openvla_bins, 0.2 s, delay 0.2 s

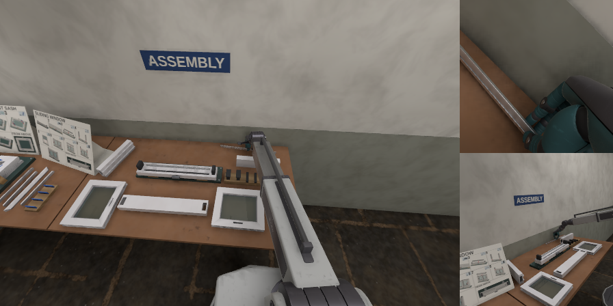R 116 -30 1165, -1 66 75, -6 -75 66, 3, tips 16 39 122, 23 60 122, 7 54 123, -8 29 68, -17 31 60. Base. Head 5 48. Camera 873, 0 -67 -74

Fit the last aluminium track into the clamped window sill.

107 124 114 126 123 125 0 128 128 128 128 128 128 128 128 128 128 128 128 128 128 128 128 128 128 128 128
